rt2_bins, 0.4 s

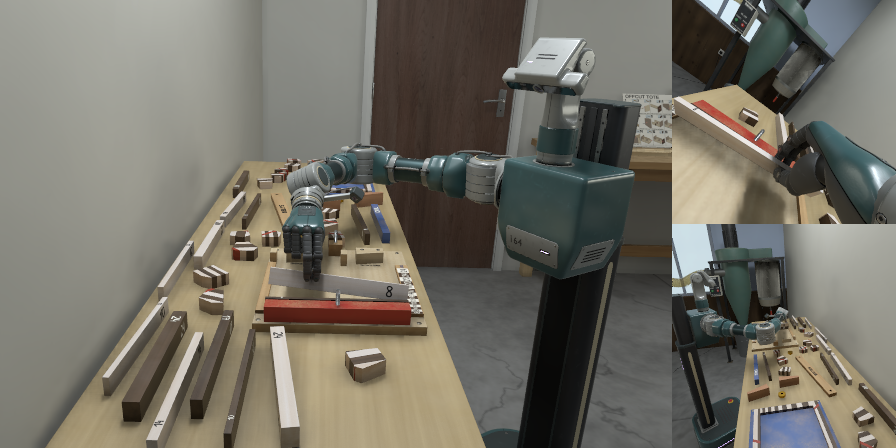R 557 -102 899, 21 38 -90, 45 78 44, 3, tips 15 37 124, 23 56 125, 7 55 125, -10 43 56, -22 42 51. Base. Camera 1009 742 1316, -49 -82 -32, -86 50 3

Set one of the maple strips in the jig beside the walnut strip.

0 128 128 124 128 128 129 255 128 128 128 128 128 128 128 128 128 128 128 128 128 128 128 128 128 128
